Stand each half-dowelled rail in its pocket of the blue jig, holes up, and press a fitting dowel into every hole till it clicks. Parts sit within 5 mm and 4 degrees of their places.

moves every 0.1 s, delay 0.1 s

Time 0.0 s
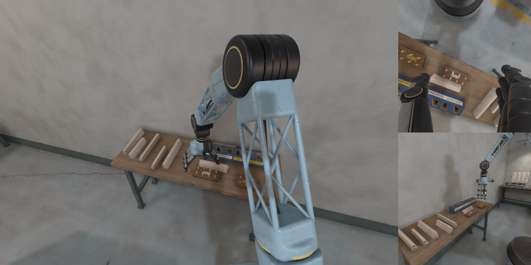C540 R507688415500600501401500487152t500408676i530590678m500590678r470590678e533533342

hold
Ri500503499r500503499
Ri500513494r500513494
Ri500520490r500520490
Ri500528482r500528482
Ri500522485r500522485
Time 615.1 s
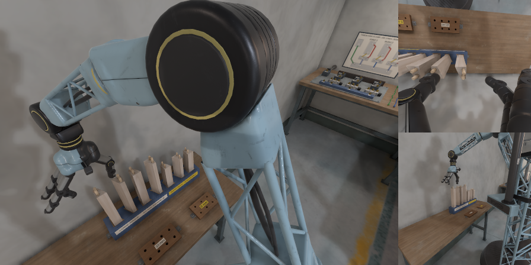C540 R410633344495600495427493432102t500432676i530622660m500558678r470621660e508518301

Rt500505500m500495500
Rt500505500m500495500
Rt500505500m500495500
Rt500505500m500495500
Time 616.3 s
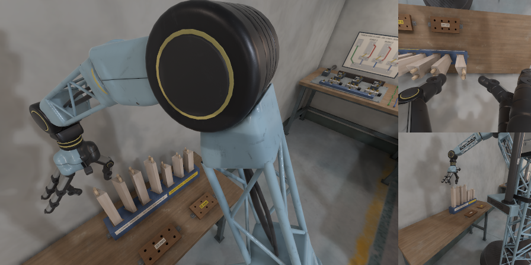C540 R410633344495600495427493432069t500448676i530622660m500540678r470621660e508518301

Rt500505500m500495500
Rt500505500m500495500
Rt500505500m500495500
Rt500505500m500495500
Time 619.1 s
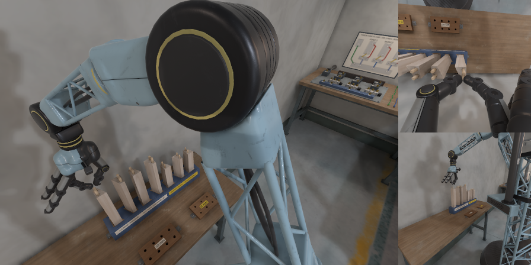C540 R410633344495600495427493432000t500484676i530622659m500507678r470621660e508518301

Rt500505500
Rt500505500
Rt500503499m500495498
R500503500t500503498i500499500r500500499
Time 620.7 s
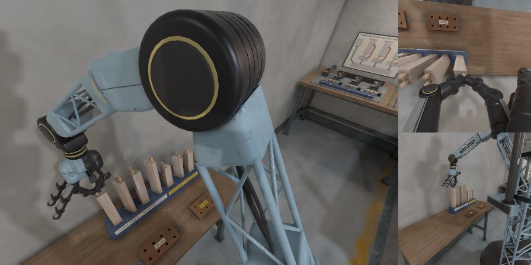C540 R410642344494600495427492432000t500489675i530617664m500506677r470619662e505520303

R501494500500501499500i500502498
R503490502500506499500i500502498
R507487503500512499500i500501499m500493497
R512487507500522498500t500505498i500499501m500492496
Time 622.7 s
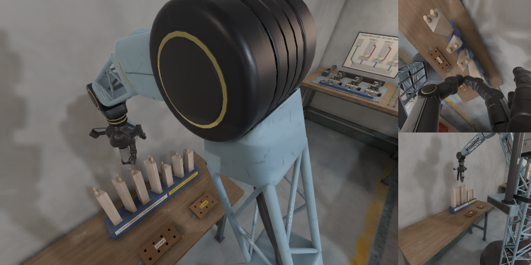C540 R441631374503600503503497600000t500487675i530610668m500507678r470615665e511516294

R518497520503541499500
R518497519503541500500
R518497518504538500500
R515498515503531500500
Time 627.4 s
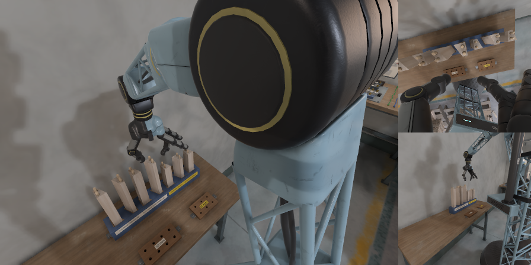C540 R459628373500600500590500544060t500457676i530625657m500540678r470625657e520512287

hold
hold
hold
hold
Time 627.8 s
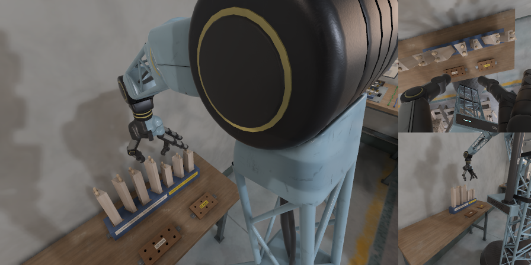C540 R459628373500600500590500544060t500457676i530625657m500540678r470625657e520512287

hold
hold
hold
hold
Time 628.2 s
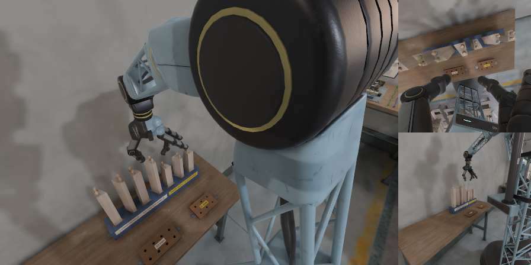C540 R459628373500600500590500544060t500457676i530625657m500540678r470625657e520512287

done
